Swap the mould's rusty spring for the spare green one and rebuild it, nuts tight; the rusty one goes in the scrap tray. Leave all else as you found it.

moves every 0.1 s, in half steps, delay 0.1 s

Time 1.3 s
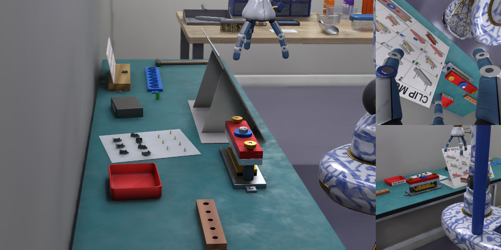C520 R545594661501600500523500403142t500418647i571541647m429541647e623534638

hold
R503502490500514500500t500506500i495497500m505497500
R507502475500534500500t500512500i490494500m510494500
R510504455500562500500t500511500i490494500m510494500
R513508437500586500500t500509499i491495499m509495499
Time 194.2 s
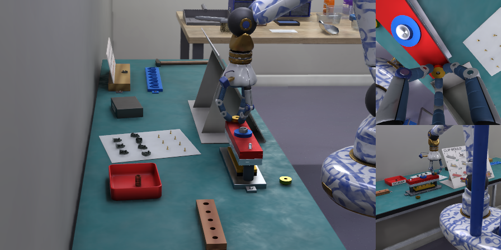C520 R531630624500600500469500595023t500481646i517509646m483510646e606538636

R500498500500618500500e502498499
R500498500500618500500
R502500501500620500500
R500498500500620500500
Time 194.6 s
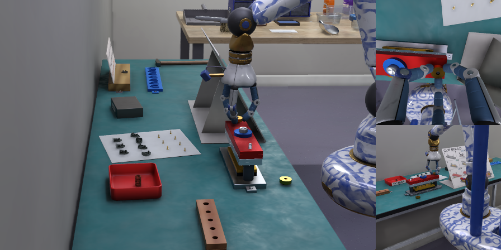C520 R531631624500600500555500584023t500480646i517509646m483510645e606538635

R500498500500610500500
R500498500500570500500
R500498500500526500500
Rt500509496i488493494m511491494
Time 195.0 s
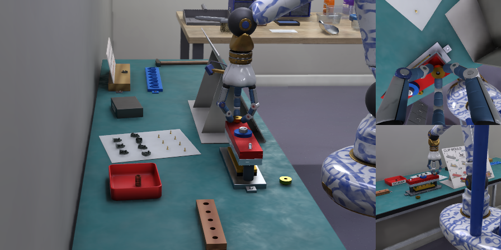C520 R531631624500600500590500544023t500481646i517509646m483510645e606537634

Rt500507497i491495496m509492496
Rt500506498i493496497m507494497
Rt500502499i497499499m502498499
R500500500500496500500t500499500i500500499m500500499
R500500500500484500500i501501500m499500500
R500500500500466500500t500498500i501501500m499501500
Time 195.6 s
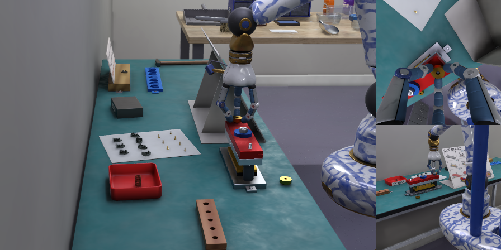C520 R531630624500600500588500547026t500479646i518510646m482511646e606537634

R500500500502430501500t500498500i502501500m499501500
R500500500502398501500
R501500498500386500500
R500500500500382500500
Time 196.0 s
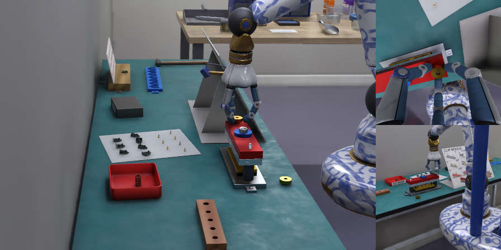C520 R531631624500600501548499588030t500477646i520511646m480512646e606537635

R500498500500380500500i501501500m499500500e500500515
R500498500500380500500t500499500m498501500
R499500502500380500500t500498500i502501500
R500500500500382500500
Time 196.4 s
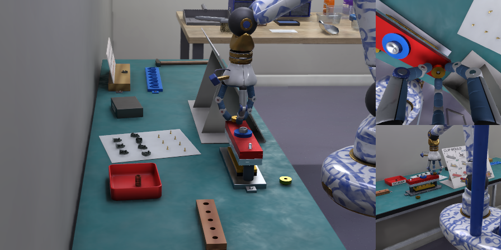C520 R531630624500600500462500592032t500476646i521512646m479512646e606538637

R500500500500380500500
R500500500502380501500
R500500500502380501500
R500498500500380500500
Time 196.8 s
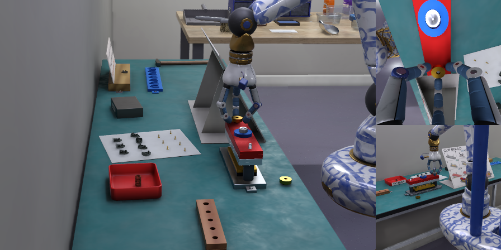C520 R531631624500600500404500528034t500475646i522513646m478513646e606538638

R500498500500380500500e497504518
R500500500502382501500
R500500500502380499500
R500500500501380498500
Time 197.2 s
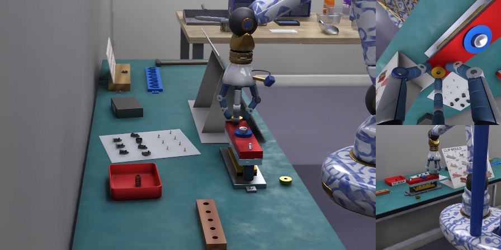C520 R531630624499600500418500442034t500475646i522513646m478513646e605538642

R499500502500380500500
R500500500500382500500
R501500498502380501500e494504523
R500500500502380501500
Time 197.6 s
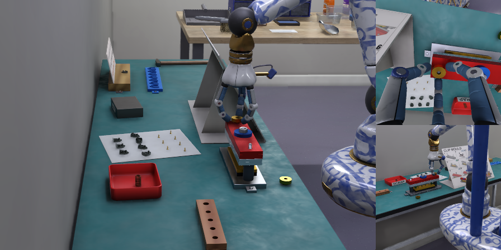C520 R531630624500600500494500400034t500475646i522513646m478513646e604539645

R501500502500382500500
R500500500500388500500
R500500500500430500500
R500500500500476500500
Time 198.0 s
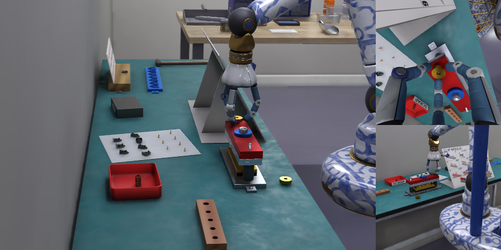C520 R531630624500600500570500428034t500475646i522513646m478513646e603540650

hold
hold
R500498500500502500500t500502500i498499500m501499500
R500498500500506500500t500504500i496498500m503498500
R500500500500516500500
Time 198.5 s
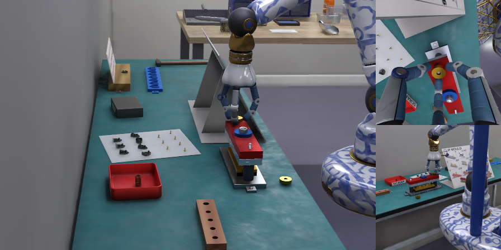C520 R531630624500600500572500431033t500476646i521512646m479512646e604540650

R500500500500534500500t500503500i497498500m503498500
R500500500500570500500i498499499
R501500498500602500500t500505498i492496497m507496497
R500500500500614500500t500509496i486493493m513493494
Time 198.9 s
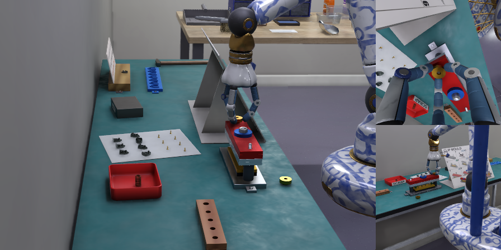C520 R531630624500600500530500405026t500480646i518510646m482511646e604539646

R500500500498618499500t500511495i485492492m515491492e504498485
R500498500498620499500
R499498502500620500500m513491493
R502498501500620500500
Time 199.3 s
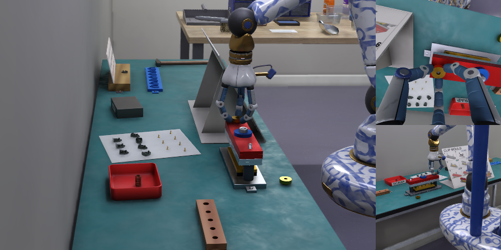C520 R531631624500600500455500411023t500481645i517509645m483511646e605539642

R502498501500620500500m512491493
R500498500500620500500
R500498500498620499500
R500498500498620501500
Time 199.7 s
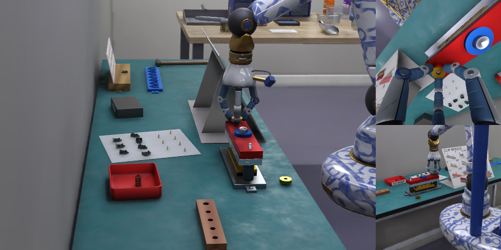C520 R531631624500600500402500480023t500480645i517509645m483510646e605538639

R500498500500620500500
R500498500500618500500
R500498500500620500500e503498497
R500498500499620502500
